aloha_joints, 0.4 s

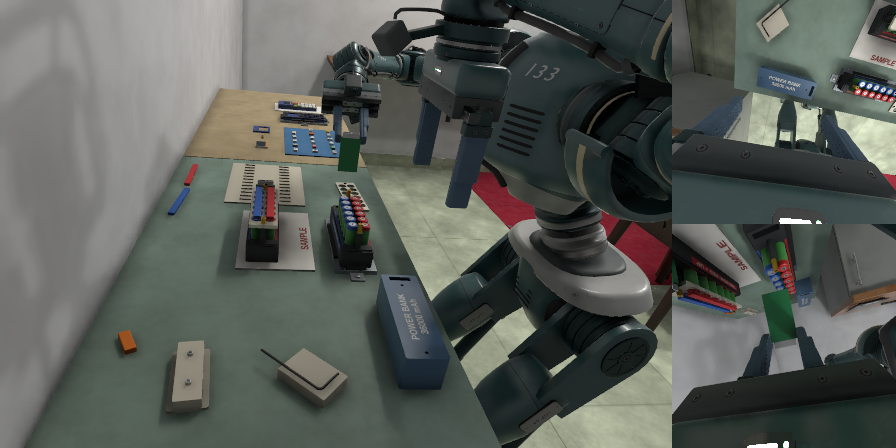R joints 53 77 -52 132 -55 48 -46, 340 -125 186, 7 87 -49, -100 9 2, 35. L joints 123 61 -90 129 -59 101 -109, 301 218 251, 0 0 -100, 0 -100 0, 110. Torso joints 325. Base. Camera 488 665 417, -16 -87 -46, -99 12 11
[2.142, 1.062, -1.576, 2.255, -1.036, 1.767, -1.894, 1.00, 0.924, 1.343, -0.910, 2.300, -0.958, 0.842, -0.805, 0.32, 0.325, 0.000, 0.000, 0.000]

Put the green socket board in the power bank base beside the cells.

[2.144, 1.061, -1.574, 2.253, -1.034, 1.769, -1.894, 1.00, 0.701, 1.356, -0.937, 2.214, -0.813, 0.804, -1.235, 0.24, 0.324, 0.000, 0.000, 0.000]
